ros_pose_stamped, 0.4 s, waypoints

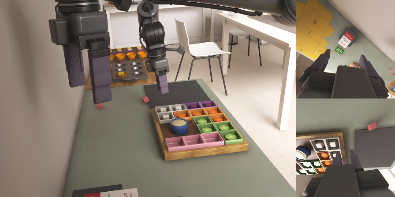R 58 -270 98, -11 4 -99, -16 -99 -2, 31. L 393 187 337, 5 4 -100, 22 -98 -3, 94. Base. Camera 462 658 517, -32 -86 -41, -93 37 -7
right_pose: {position: {x: 0.0581, y: -0.2696, z: 0.0983}, orientation: {x: -0.995, y: 0.079, z: 0.057, w: 0.014}}
right_gripper: {position: 0.0306}
left_pose: {position: {x: 0.3935, y: 0.1865, z: 0.3367}, orientation: {x: -0.994, y: -0.108, z: -0.026, w: 0.018}}
left_gripper: {position: 0.0940}
base: {forward: 0.0000, left: 0.0000, turn_left: 0.000}

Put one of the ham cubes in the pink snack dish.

right_pose: {position: {x: 0.1100, y: -0.3790, z: 0.0878}, orientation: {x: -0.986, y: -0.014, z: 0.166, w: 0.021}}
left_pose: {position: {x: 0.3937, y: 0.1866, z: 0.3369}, orientation: {x: -0.994, y: -0.108, z: -0.026, w: 0.018}}
base: {forward: -0.0002, left: -0.0001, turn_left: 0.000}
